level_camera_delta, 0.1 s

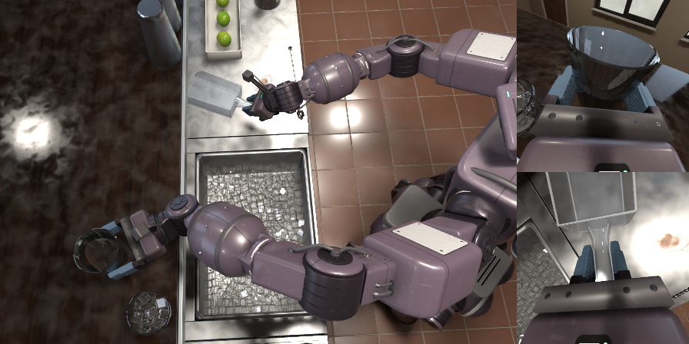R -31 1139 638, -61 76 24, 37 0 93, 26. L -311 861 141, -89 4 -46, -46 -1 89, 79. Camera 2058, -1 94 35, 100 1 0

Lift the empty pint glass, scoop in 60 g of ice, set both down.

R500485500500500500474 L500484501499500501490
